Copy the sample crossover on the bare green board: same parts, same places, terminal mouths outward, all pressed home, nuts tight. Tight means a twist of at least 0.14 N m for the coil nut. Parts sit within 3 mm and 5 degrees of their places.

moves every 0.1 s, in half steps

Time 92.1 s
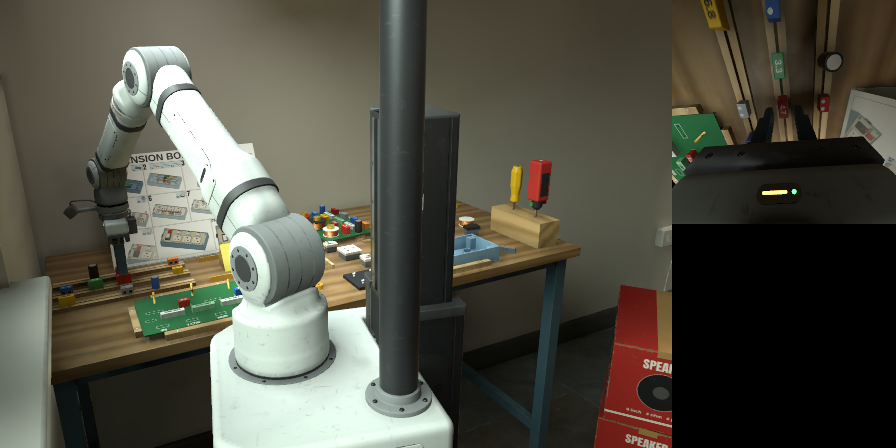C519 R372628555500600500456500590029e424516499

R500516500
R500524500
R501528497
R501524497
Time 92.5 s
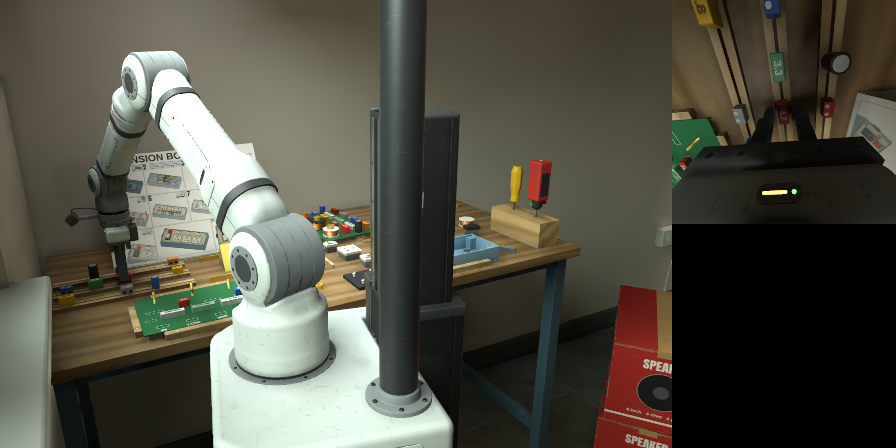C519 R372633554500600500456500590029e423518500

R502516499502498499500
hold
R500502500500500500500
hold
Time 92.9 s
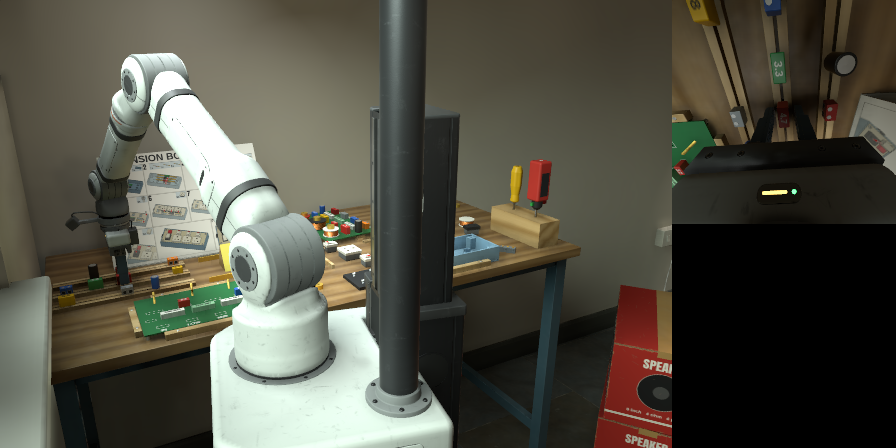C519 R372634554500600500456500590029e423519500

R500500500500500500471
hold
hold
hold
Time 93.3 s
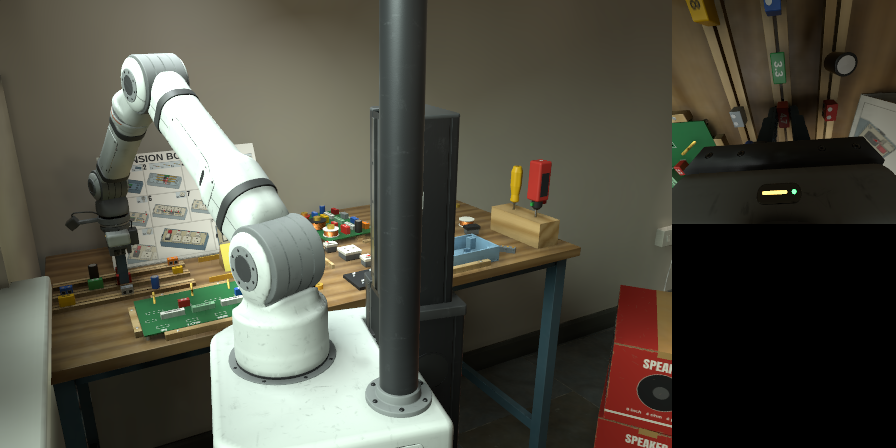C519 R372634554500600501455499590015e423519500

hold
hold
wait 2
R500486500
R500472500
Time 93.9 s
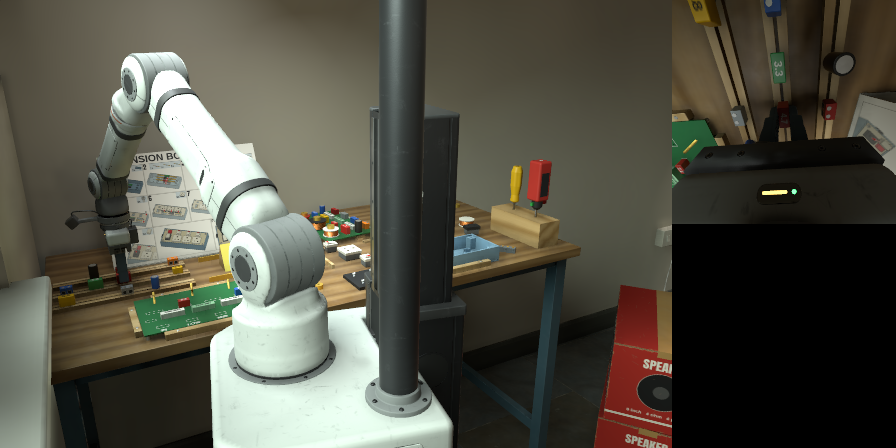C519 R372632554500600501455500590014e423518500

R500452500
R503442497
R517444480
R531458459
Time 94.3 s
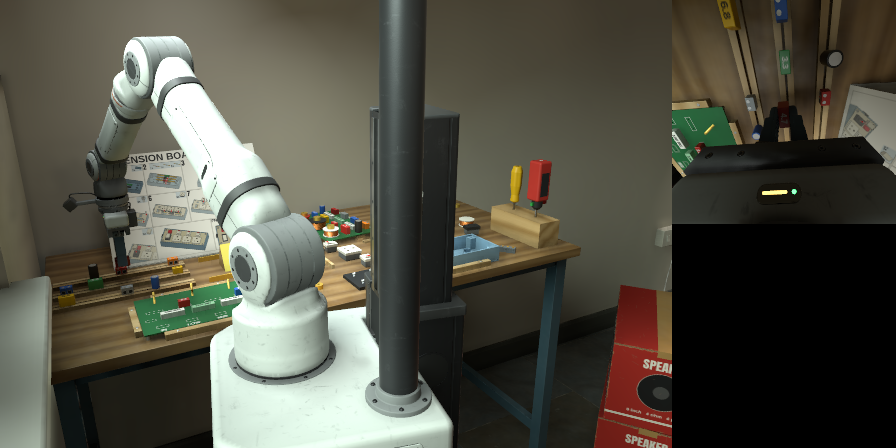C519 R375622552500600501455499590014e426512496

R547476437
R561488422
R567496414
R568498411
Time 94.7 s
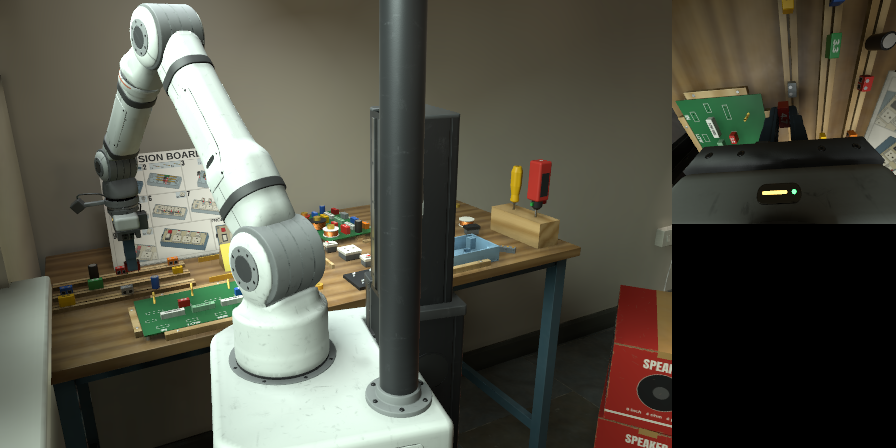C519 R387620535500600501455499590014e434500487

R566500412
R567502414497502499500
R563508421
R554518432
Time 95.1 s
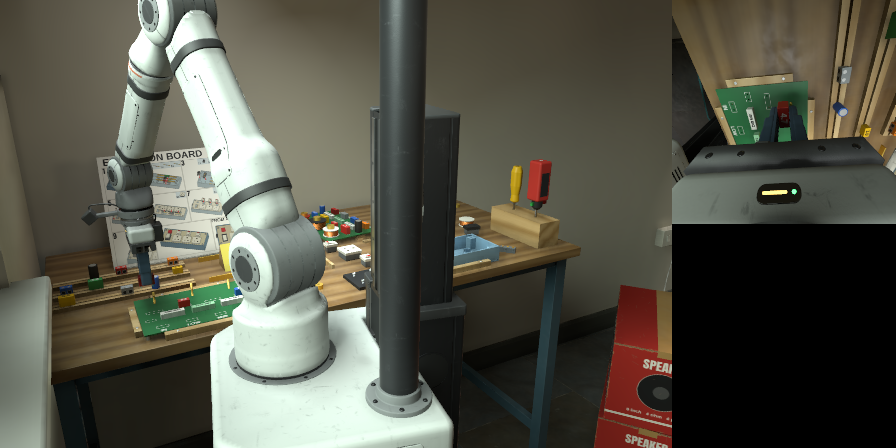C519 R400621518500600500456500590014e442491477

R534532454
R517540476
R506534492
R502520499
